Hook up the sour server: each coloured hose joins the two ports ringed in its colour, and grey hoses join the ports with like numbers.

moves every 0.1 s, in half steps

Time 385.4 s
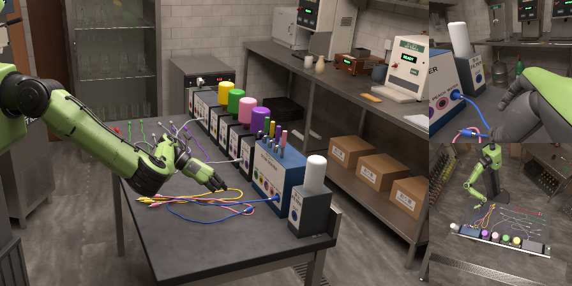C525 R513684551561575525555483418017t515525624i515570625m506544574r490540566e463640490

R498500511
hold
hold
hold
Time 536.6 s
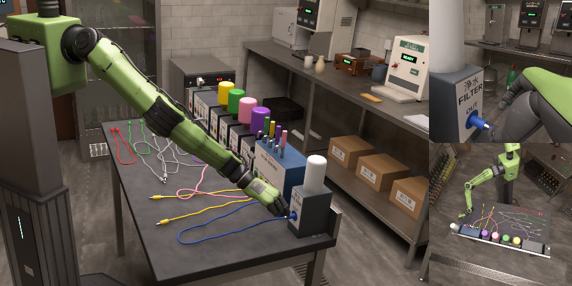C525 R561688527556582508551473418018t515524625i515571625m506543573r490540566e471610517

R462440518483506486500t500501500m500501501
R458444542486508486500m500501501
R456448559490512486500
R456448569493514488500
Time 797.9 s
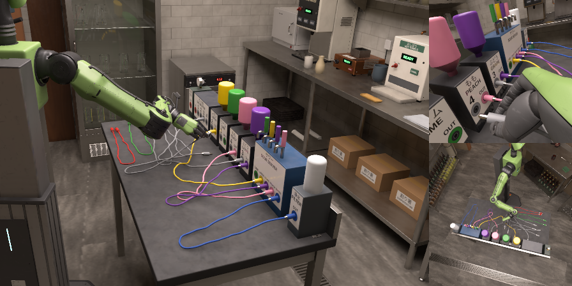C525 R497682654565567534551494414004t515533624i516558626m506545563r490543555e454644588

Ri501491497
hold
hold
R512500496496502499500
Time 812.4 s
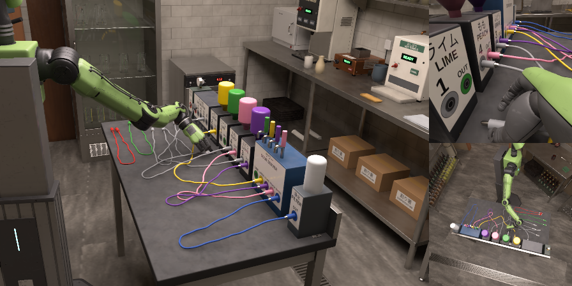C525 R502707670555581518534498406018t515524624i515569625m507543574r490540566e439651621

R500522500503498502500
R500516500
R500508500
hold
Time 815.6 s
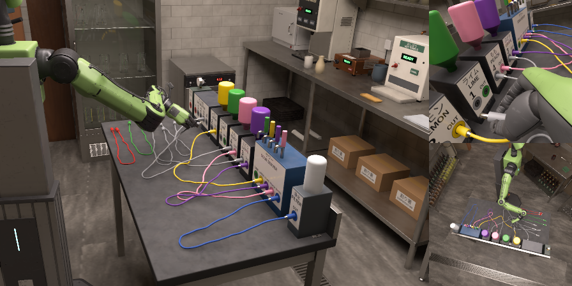C525 R484682682560568544554507416003t516535624i516560625m507545563r490543555e446647611

R460488531512494508500t502516495i503484494
R482496517t501510497i501490497m500500499
R495500504t501508498i501492498
hold
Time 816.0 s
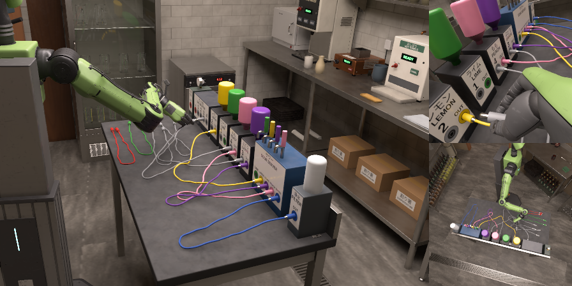C525 R480681686557567547555511417004t516534624i515560625m507545562r490543555e445649612

hold
B501500500
B508500499
B521500498
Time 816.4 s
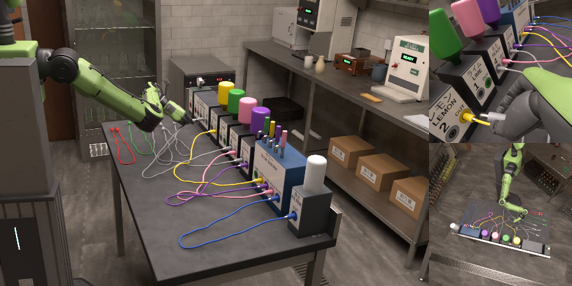C525 R480681686557567547555512417004t516534624i515560625m507545562r490543555e444649614

B536500496
B547500495
B554500494
B557500494
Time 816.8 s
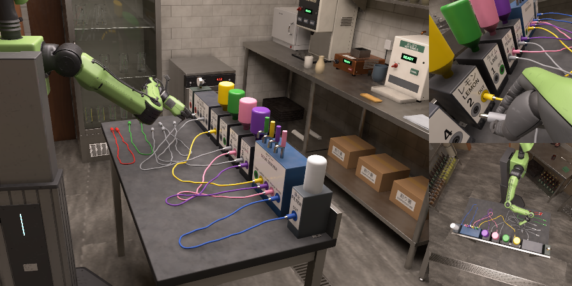C525 R478681707558567546553511416004t516534624i515560625m507545562r490543555e442649631

B556500494
B549500494
B540500495
B526500496
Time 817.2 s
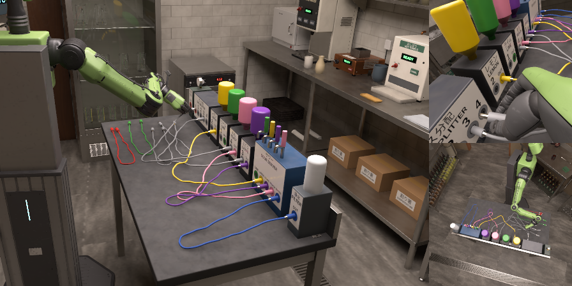C525 R477681725559568545552511415004t516534624i515560625m507545562r490543555e439649651

B511500498
hold
hold
hold
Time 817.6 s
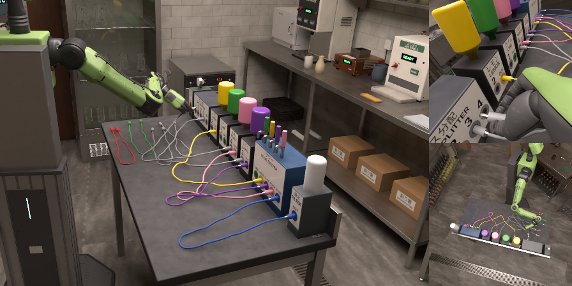C525 R477681724559567545552512415004t516534624i515560625m507545562r490543555e439649653

Rt502508497
hold
hold
hold
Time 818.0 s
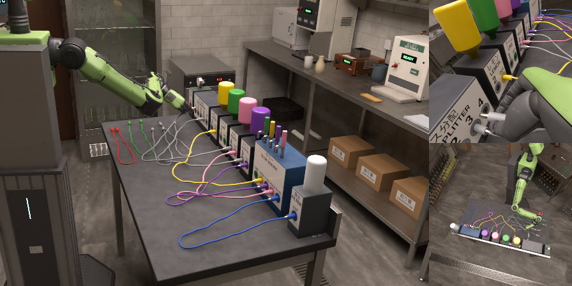C525 R477681725559567545552511415004t517534624i516560625m507545562r490543555e439649653

hold
hold
R509516497495506504500
R521534490490514508500
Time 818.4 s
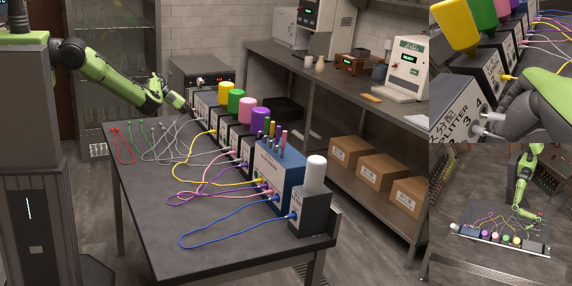C525 R479683724559570541549510413004t517534624i516560625m507545562r490543555e438649654

R528546487489518509500
R530552487488518511500
R528548487489514509500
R519536489493510507500t502511497i502489496
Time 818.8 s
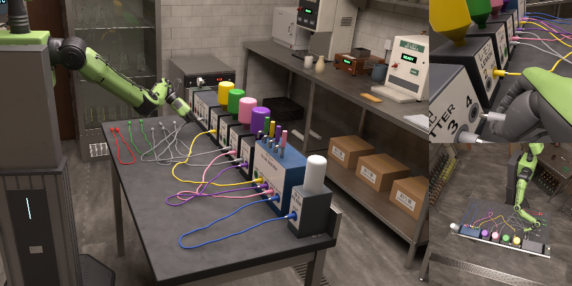C525 R485694721557577528538506408004t517534624i516560625m507545562r490543555e435651659

R510520492497506505500t501508498i501491497
hold
Rt501509498
R498498499500500500500
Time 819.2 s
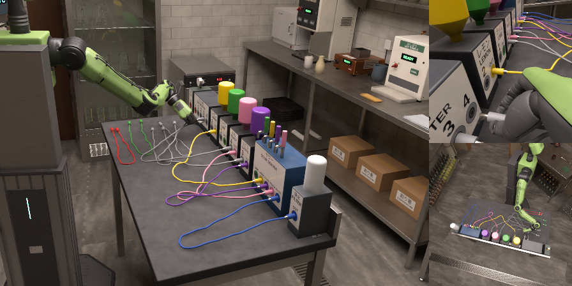C525 R485696720557578527536506407004t517533624i516560625m507545562r490543555e434652661

R500498500
R509500501
R517500504
R518500505
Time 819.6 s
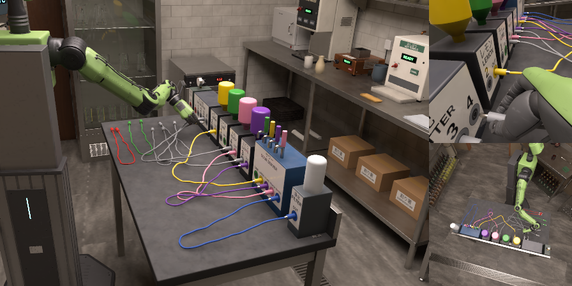C525 R488696720556578527536506407004t517533625i516560625m507545562r490543555e434651661

R516498506
R511498505502500501500
R509500504
R506500502
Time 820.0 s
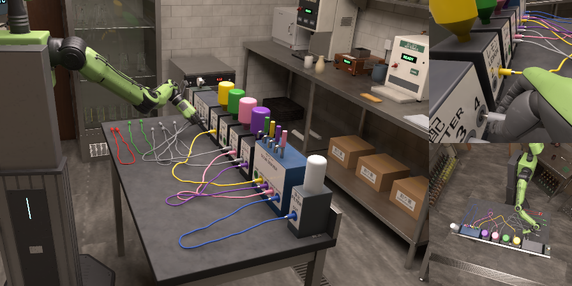C525 R490696721556578527536507407004t516533624i516560625m507545562r490543555e434650663

hold
Rt502510497i501491497
R502500501t503512496i502489496
Rt503517494i502485494m500500501
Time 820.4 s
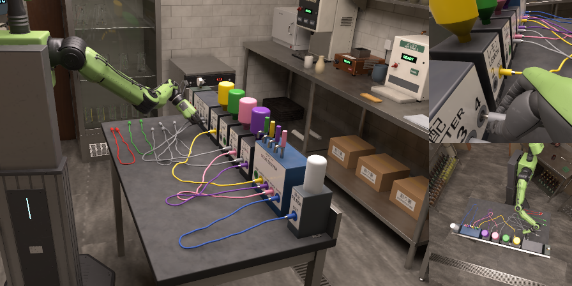C525 R490696721556578527536507407003t516534624i516560625m507545562r490543555e434650663

R503500502t504522492i504479491
R507500504503500499500t504525490i505476489
R508500506t505526489i505475488
R510502507
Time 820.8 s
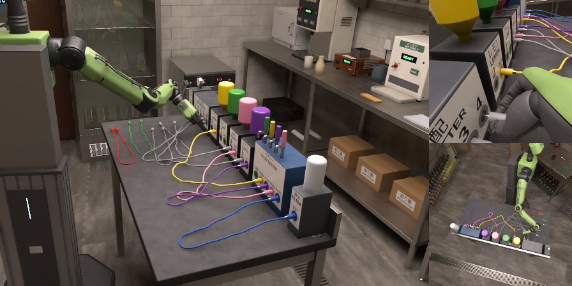C525 R491696722556578528536508407002t516535624i516560625m507545563r490543555e434650663

R512502508502500501500
R514502507i505474488
R513502506502500501500
R513500506
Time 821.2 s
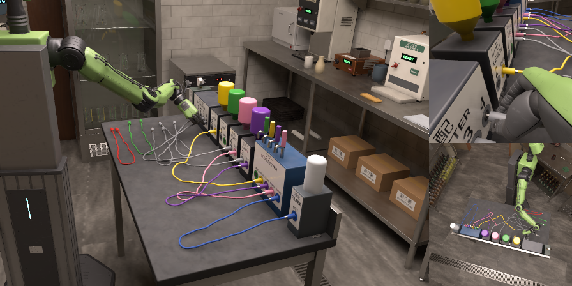C525 R492696723556578528535509407002t516536624i516560625m507545563r490543555e434649664

hold
hold
hold
R507502504t503513496i502486495
R503502502t500499500i500499500
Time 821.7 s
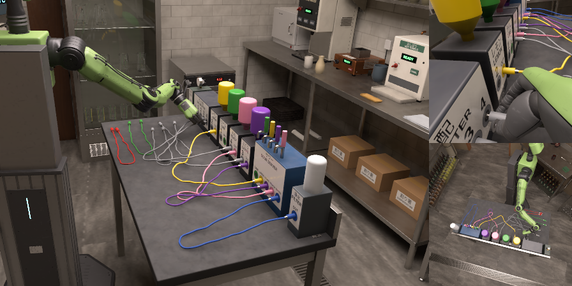C525 R492696723556578528535509407002t515535624i515561625m507545563r490543555e434649665

R500502500t500498500i500501500
R496502499498496499500t500497500i500502500
R487498494494488498500t500497500i500503500
R477496487489478495500
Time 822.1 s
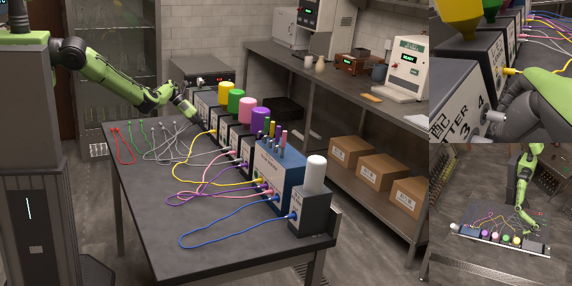C525 R491696722555578530541505409008t515532624i515564625m507545563r490543555e435650662

R476496486489472495500
R479500488489472495500t500497500m500499504r500499503
R489500495492482497500m500500506r500499505
R496500499m500497505r500499505
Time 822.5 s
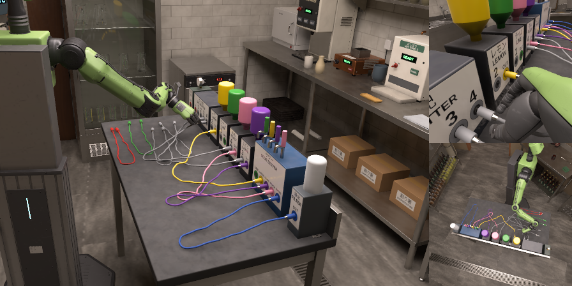C525 R487696720552579533555498417010t515529624i515565625m507544567r490542558e437650654

Rm499500506r500499505
Ri500501500m499500505r500499505
Rt500503500i500496500m499501505r500498505
Rt500504500r500499503
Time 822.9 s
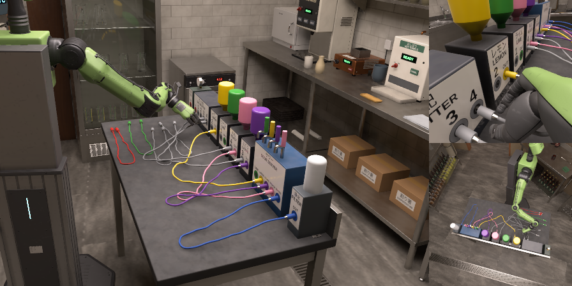C525 R487696720552579533556498417009t515530624i515564626m506543574r490540566e437651654

Ri500495500m500500501
Rt500503500i500495500
Rt500503500i500495500
Ri501494500
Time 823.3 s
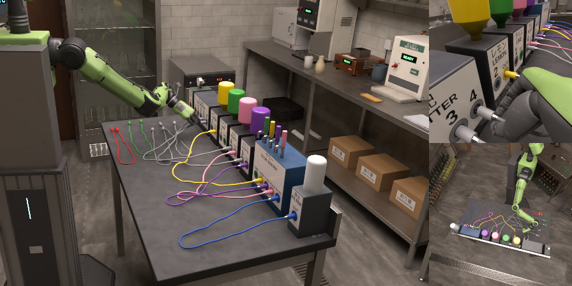C525 R487696720552579533555498417002t515534624i516559626m506543574r490540566e437651654

Rt500503501i500499500
Rt500503500
Rt500504500
Rt500505500
